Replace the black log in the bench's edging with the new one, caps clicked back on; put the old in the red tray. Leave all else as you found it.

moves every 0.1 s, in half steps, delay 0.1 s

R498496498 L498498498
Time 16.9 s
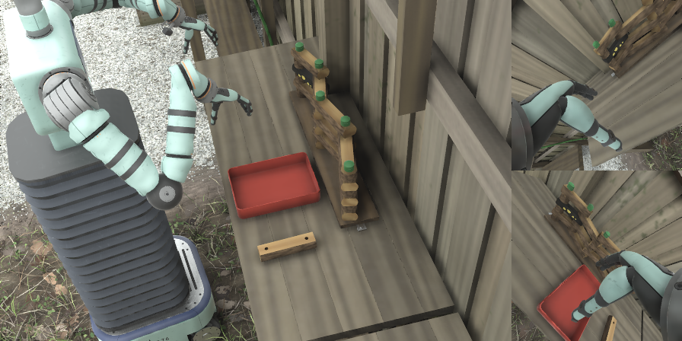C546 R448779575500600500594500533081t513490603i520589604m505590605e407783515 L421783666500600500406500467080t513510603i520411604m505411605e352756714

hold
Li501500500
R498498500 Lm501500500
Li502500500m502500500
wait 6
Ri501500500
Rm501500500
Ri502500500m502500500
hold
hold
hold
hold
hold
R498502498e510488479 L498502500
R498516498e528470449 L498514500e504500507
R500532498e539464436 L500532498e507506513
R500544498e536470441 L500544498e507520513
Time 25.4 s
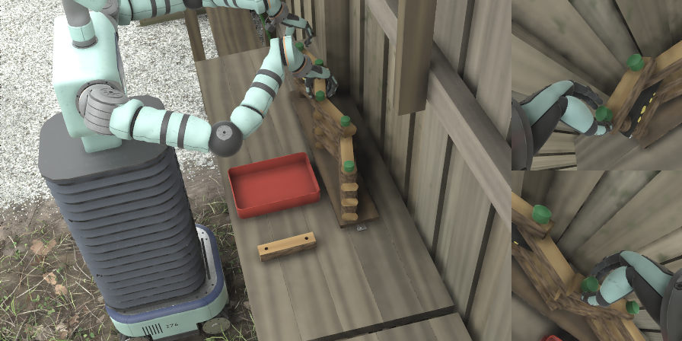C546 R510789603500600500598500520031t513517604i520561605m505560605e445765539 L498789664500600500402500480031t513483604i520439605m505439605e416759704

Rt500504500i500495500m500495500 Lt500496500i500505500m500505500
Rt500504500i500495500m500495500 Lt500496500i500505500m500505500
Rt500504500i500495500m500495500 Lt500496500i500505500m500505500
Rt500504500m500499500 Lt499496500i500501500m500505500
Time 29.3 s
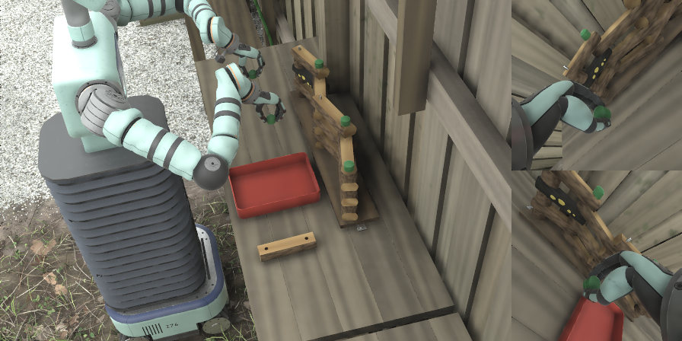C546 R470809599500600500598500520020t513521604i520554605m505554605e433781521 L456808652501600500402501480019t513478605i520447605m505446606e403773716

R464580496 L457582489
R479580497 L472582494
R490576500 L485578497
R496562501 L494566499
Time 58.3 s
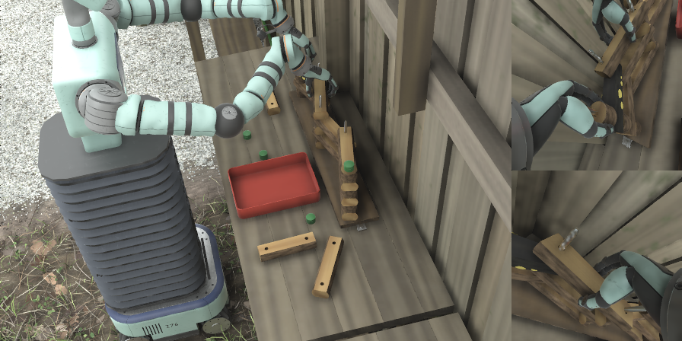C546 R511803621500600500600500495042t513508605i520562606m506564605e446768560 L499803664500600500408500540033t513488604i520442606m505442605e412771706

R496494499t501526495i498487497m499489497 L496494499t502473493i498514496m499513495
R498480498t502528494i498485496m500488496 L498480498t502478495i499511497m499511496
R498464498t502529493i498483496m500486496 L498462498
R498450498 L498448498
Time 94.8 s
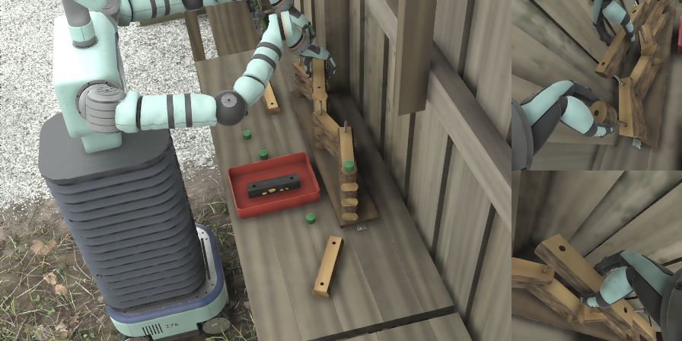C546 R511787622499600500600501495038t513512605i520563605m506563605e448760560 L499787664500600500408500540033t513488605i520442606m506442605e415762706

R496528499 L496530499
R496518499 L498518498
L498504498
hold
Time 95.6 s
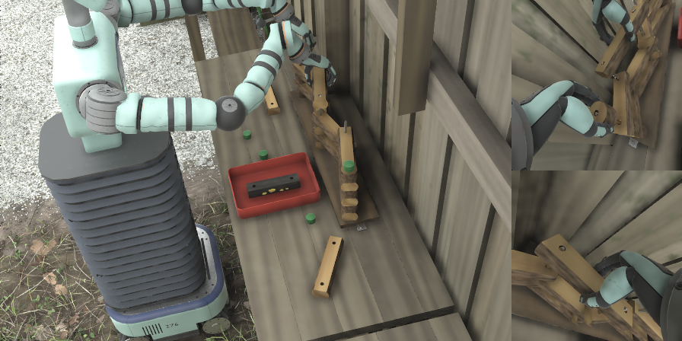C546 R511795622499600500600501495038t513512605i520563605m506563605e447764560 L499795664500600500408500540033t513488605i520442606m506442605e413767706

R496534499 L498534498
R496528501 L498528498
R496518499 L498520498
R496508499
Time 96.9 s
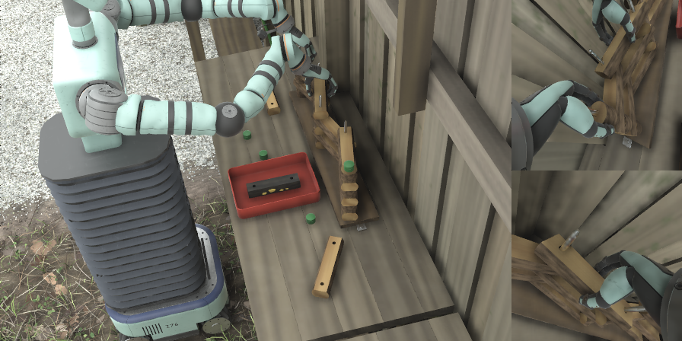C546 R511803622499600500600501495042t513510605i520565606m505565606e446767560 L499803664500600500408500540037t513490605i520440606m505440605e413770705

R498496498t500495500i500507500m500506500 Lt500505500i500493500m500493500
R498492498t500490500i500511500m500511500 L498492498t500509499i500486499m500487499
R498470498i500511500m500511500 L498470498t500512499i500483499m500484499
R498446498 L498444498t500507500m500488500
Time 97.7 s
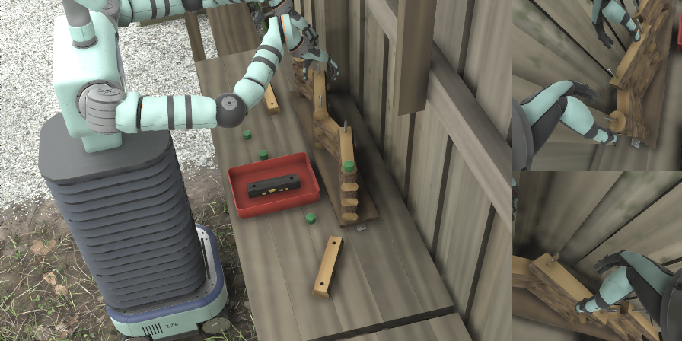C546 R510783620499600501600501495066t513500605i520579606m506578606e448758559 L497783664500600500408500539067t512501604i520421606m505422605e414760707

R468456438500504500500e503486440 L429464493500482500500
R457490415500506500500 L406504492500476500500e462514549
R452506404498506502500 L403536495500472502500e458528548
R452510402498506502500 L413556497500468502500e461530537
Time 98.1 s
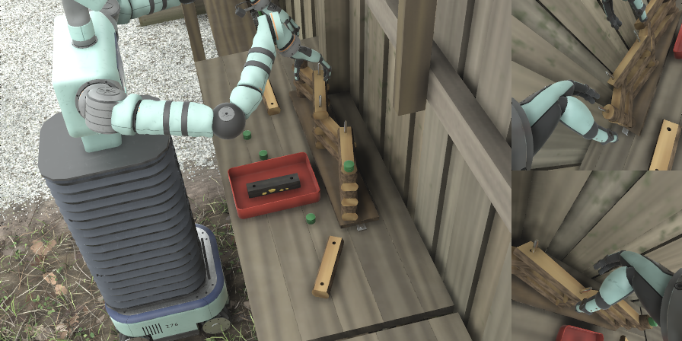C546 R502778604500600501600500492066t513500605i520579606m506578606e447758542 L480782663501600500403501523066t512500604i520421606m505422605e406761718

R454514402500506502500 L436578500500466502500
R458516403500506502500 L460594503498466502500
R464520402498506502500 L479602505498468502500
R472522400498506502500 L491604506500472502500
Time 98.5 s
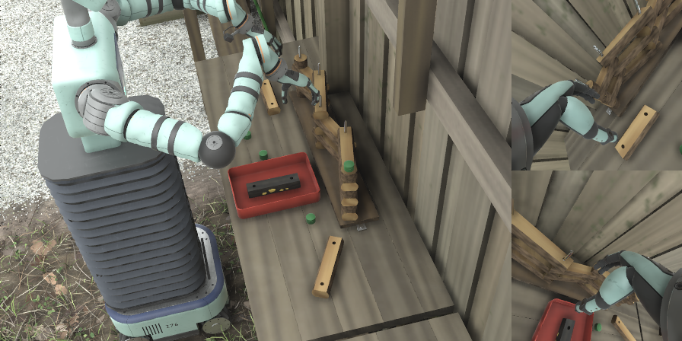C546 R493782583500600501599500488066t513500605i520579606m506578606e440761520 L470802663500600500400500497066t512500604i520421606m505422605e401771721

R479526398498508502500e450516421 L497600507500472500500
R488530398498508500500 L499590506500474500500
R498534400498506500500 L497570503502486500500
R507536402500506500500 L496550501
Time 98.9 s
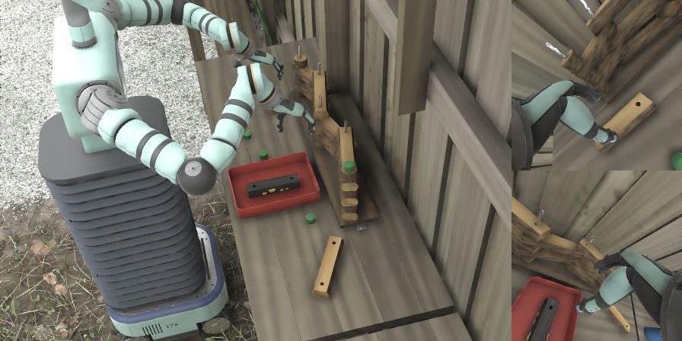C546 R491789560500600501598500483066t513500605i520579606m506578606e428764503 L470822664500600500402500480066t512500604i520421606m505422605e398782717

R512540405500506500500 L498526502
R516540406498506500500 L498506500
R518540406498506500500
R518542406500506498500
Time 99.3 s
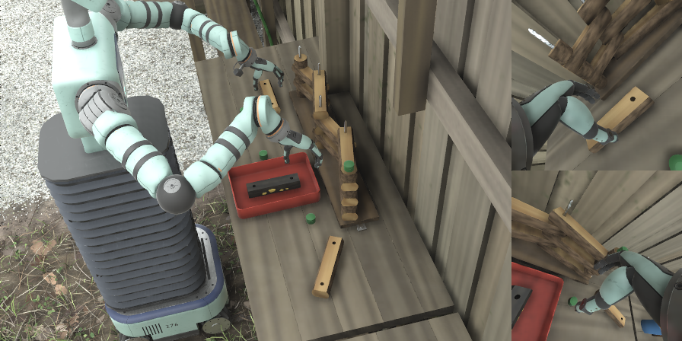C546 R495798539499600501598501478066t513500605i520579606m505578606e417765494 L470825664500600500402500480066t512500604i520421606m505422605e397783716

R516540406500506498500
R516538406498506498500
R516540408498506500500e477516491
R516540408500506500500 L498498502
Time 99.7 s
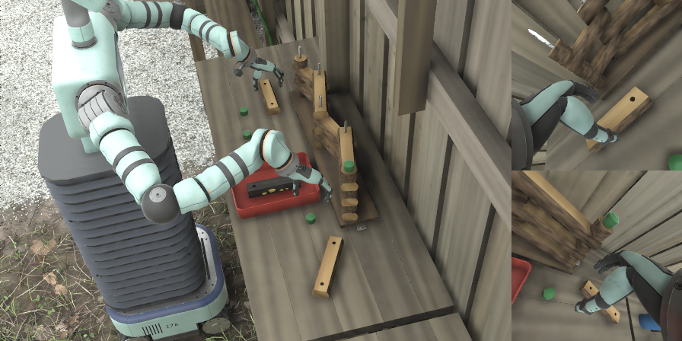C546 R499808518499600501597501474066t513500605i520579606m505578606e410767490 L470825664500600500402500480066t512500604i520421606m505422605e397783716

R518540408500506498500
R519540410498506498500
R516540415498508498500
R514542423500508498500
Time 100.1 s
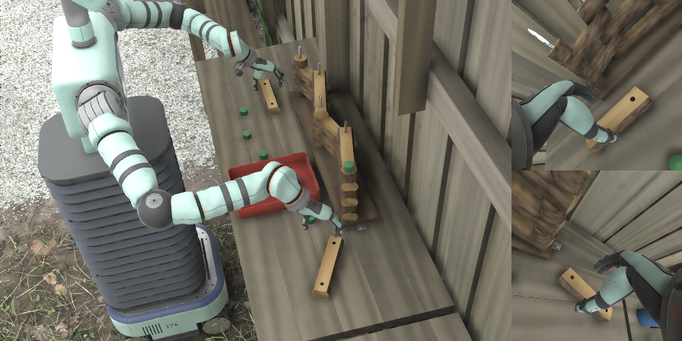C546 R503818498500600500595501469066t513500605i520579606m505578606e408770490 L470825664500600500402500480066t512500604i520421606m505422605e397783716

R509540447
R504534472
R502518489
R500504500
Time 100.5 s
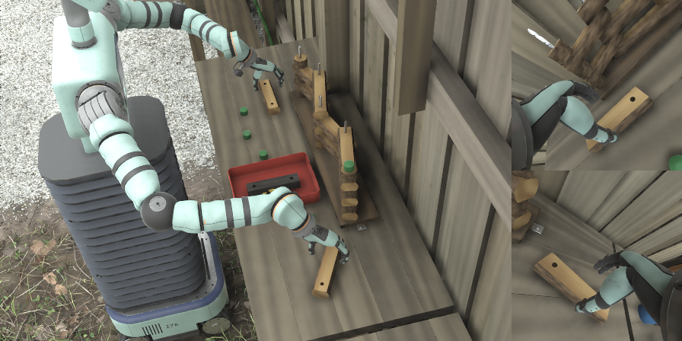C546 R505826489500600501595500468066t513500605i520579606m505578606e409773491 L470825664500600500402500480066t512500604i520421606m505422605e397783717

hold
hold
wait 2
R499494504
L497498503
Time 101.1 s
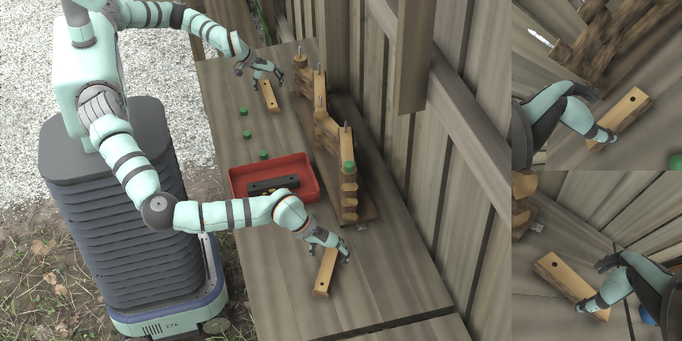C546 R505826489500600501595500468066t513500605i520579606m505578606e409774492 L470825664500600500402500480066t512500604i520421606m505422605e397783716

hold
hold
L498496502
hold
R497510503t500504500i500496500m500495500 L498510500t500494500i500504500m500505500
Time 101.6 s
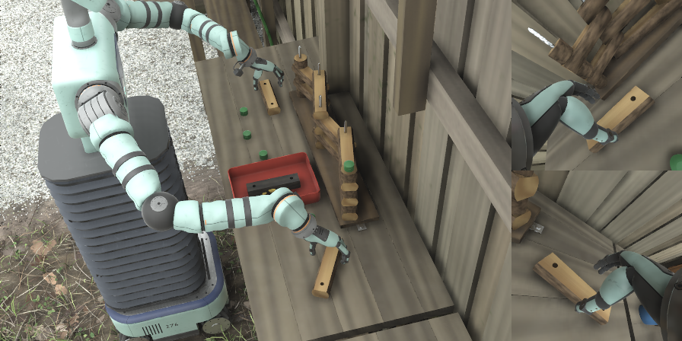C546 R505825489500600500595500468066t513500605i520579606m505578606e409774492 L470825665500600500402500480066t512500604i520421606m505422605e397783717

R497532503498498500500 L498534500498498500500
R498546502t500504500 L498548502t500495500i500504500m500505500
R498546502500498500500t500504500i500496500m500495500 L498548502500500498500t500495500i500504500m500505500
R498534502t500504500m500495500 L496534501t500495500i500504500m500505500
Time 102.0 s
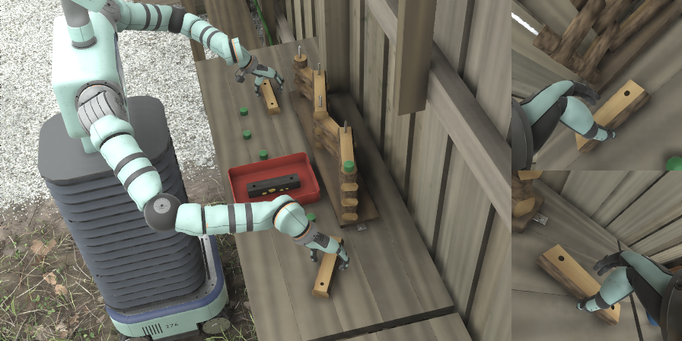C546 R505835490500600500595500469057t513504605i520574606m505573606e410778494 L470835665500600500402500480055t513494604i520426606m505428605e395788715

Rt500504500i500496500m500495500 L496514501t500495500i500504500m500505500
R497498503t500504500i500496500m500495500 Lt500495500i500504500m500505500
Rt500504500i500496500m500495500 Lt500495500i500504500m500505500
Rt500504500i500496500m500494500 L498496502i500505500m500505500
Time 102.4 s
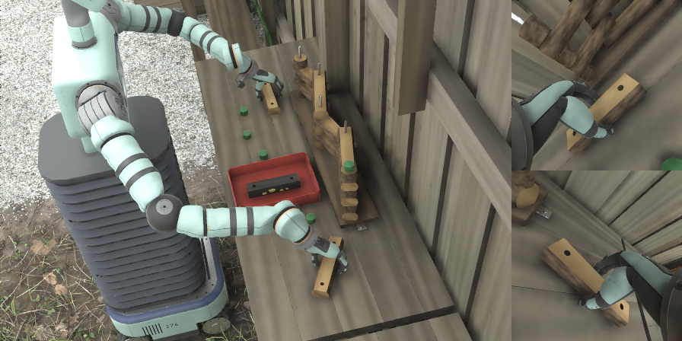C546 R505837490500600500595500469046t513509605i520569606m505566606e410779495 L470837665500600500402500480044t513489604i520431606m505434605e395789715

Rt500504500i500495500m500494500 Lt500501500i500505500m500502500
Rt500504500i500495500m500499500 Li500505500m500500499
Rt500499500i500495500 Li500506500
Ri500494500m500501499 Lt500498500i500501500m500501500
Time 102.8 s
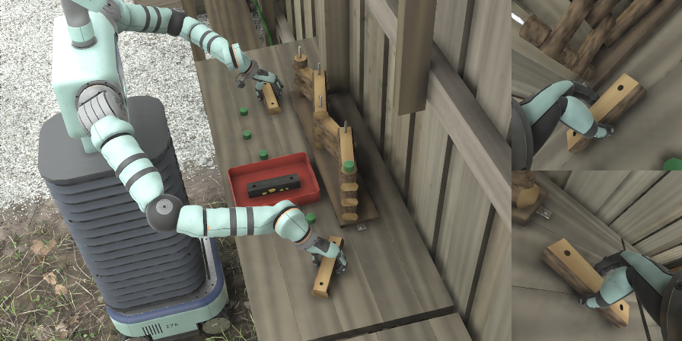C546 R505837490500600500595500469041t513510605i520564606m505564606e410779495 L470837665500600500402500480042t513490604i520436606m505435605e395789715

Rt500504500i500498500m500496499 Lt501491499i499502499m500504499
Rt500512499i499496499m500493499 Lt501484498i499505499m500507499
Rt501519497i499494498m500491498 Lt501482497i499508498m500508498
Rt501519497i499493498
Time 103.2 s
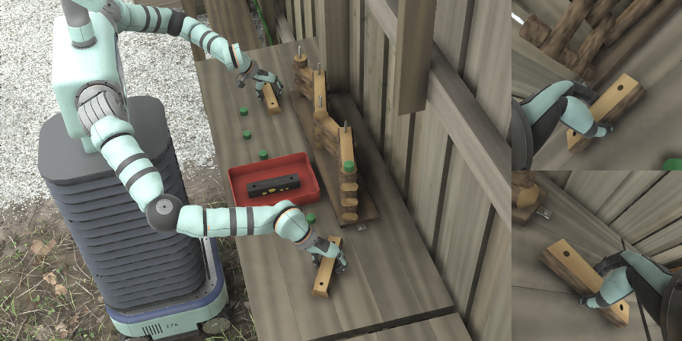C546 R505837490500600500595500469039t513511605i520563605m506562605e410779495 L470837665500600500402500480039t513487604i520436605m505436605e395789715

Rt501519497i499491499m499491498 Lt501483497i499509498m500509498
Rt501518497m499490497 Li499509499
R498488500 L498488500
R498472500 L498472500
R497448503 L498452502
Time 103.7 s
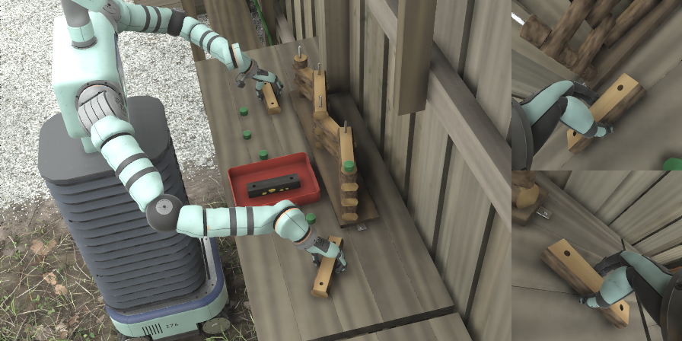C546 R505836490500600500595500469038t513511605i520562606m505562605e410778494 L470836665500600500402500480038t513488604i520437605m506437605e395788715

R497426503 L497432503
R495416515500498500500 L498416498
R493416534500494500500 L501410496500498500500e528456504
R490424556500488500500 L507406492500494500500
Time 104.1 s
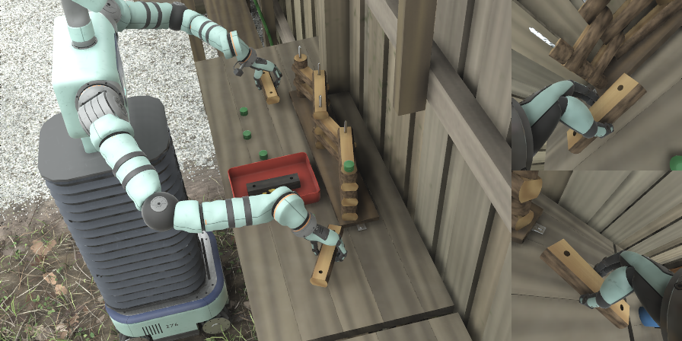C546 R505821492500600500595500470038t513511605i520562606m505562605e409771490 L470821664501600500402501480038t513488604i520437605m506437605e399781717

R487436579500482500500 L510400488500490502500
R484444592500480500500 L515396482500486502500
R483448598502478502500 L518396482500486500500
R485450598502478502500 L529400481500486500500
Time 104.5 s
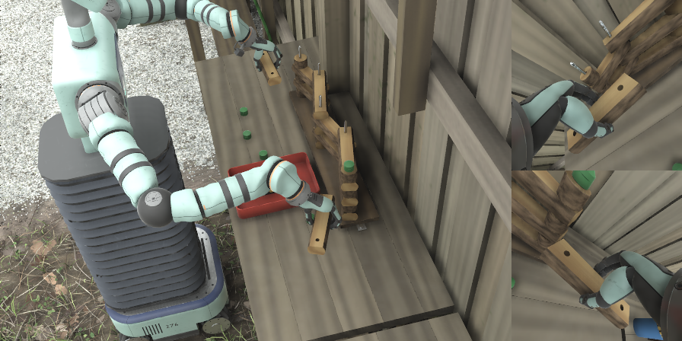C546 R502806512500600500599500485038t513511605i520562606m505562605e409766489 L474796661500600500405500470038t513488604i520437605m506437605e408769713

R483450598500478500500 L545410480500484500500
R483450600500478500500 L563426478500484500500
R485448600502478502500 L579444478500484498500
R485448600502478502500 L590462480502486498500
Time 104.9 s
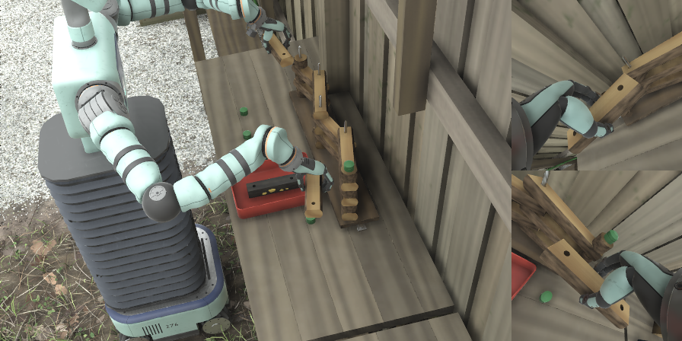C546 R499798530500600499600500499038t513511605i520562606m505562605e414764492 L486781656499600500408499460038t513488604i520437605m506437605e419756700

R487450599500478500500 L590478482502486498500
R492452600500478500500 L573498486500488498500
R498452601500476500500 L543518492
R508454601502476500500 L518524500
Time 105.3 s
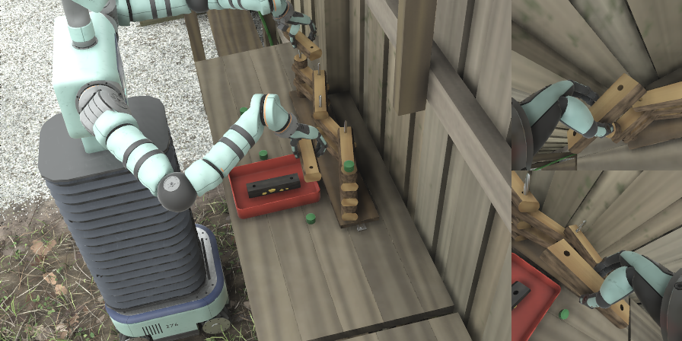C546 R498788551500600499599501516038t513511605i520562606m505562605e424762500 L503779652498600500413498452038t513488604i520437605m506437605e424752684

R522458600502478502500
R535462595500478500500 L497502505
R551468589500478500500
R559478583502480500500
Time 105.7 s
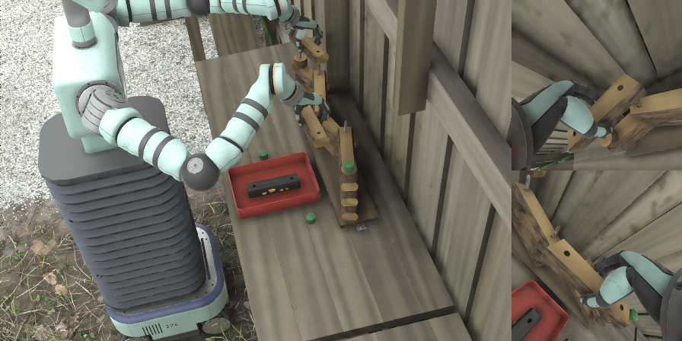C546 R505780573499600499594501533038t513511605i520562606m505562605e438761516 L505782652500600500412500452038t513488604i520437605m506437605e424753684

R560484577502480498500
R548498561500482498500
R529518537 L496496501
R512524518502498498500
